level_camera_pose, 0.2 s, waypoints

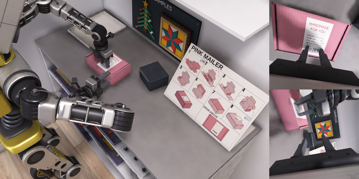R -139 953 867, 61 15 78, 12 -99 10, 50. L -166 1003 1018, 4 100 4, 69 0 -73, 35. Base. Camera 1090, -1 77 64, 100 1 0
R465738467561515578512401510050 L458751504504600504569500427035 B500500500

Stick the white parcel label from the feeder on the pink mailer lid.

L458755504504600504569500427035
